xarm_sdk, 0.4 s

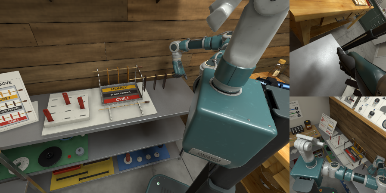R 232 -559 142, 24 -10 -97, -78 57 -26, 0, tips 54 100 78, 23 47 56, 5 45 53, -12 42 47, -29 43 47. Base. Camera 146 370 760, 23 -71 -67, -93 -37 7
arm.set_servo_cartesian([232.3, -559.1, 142.4, -165.2, 3.2, -125.0])
arm.set_gripper_position(0)
arm.move_thumb(54.4, 100.4, 78.0)
arm.move_index(22.5, 46.6, 56.2)
arm.move_middle(5.0, 44.6, 53.1)
arm.move_ring(-12.1, 42.0, 47.1)
arm.move_little(-29.0, 43.1, 46.9)
base.move(0.0, 0.0, 0.0)

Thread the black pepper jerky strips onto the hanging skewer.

arm.set_servo_cartesian([220.3, -530.7, 147.6, -164.8, 3.6, -124.9])
arm.move_thumb(54.7, 99.8, 77.9)
arm.move_index(22.7, 48.5, 55.0)
arm.move_middle(4.9, 46.9, 52.6)
arm.move_ring(-13.1, 43.4, 46.7)
arm.move_little(-29.4, 44.2, 47.0)
base.move(0.1, 0.0, 0.0)
